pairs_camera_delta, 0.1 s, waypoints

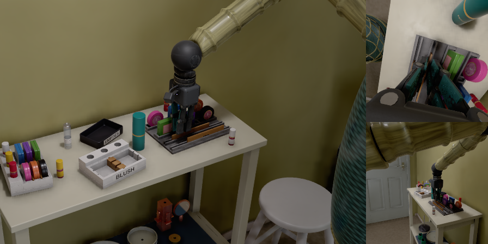R -5 11 1692, -6 85 52, -59 -45 67, 12. Base. Camera 953, 6 -85 -52

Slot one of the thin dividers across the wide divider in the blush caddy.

position x=-1 y=+6 z=+5 rotation rx=+0.2 ry=-0.7 rz=-0.5 grip=+1 | base forward=+0 left=+0 turn_left=+0.1
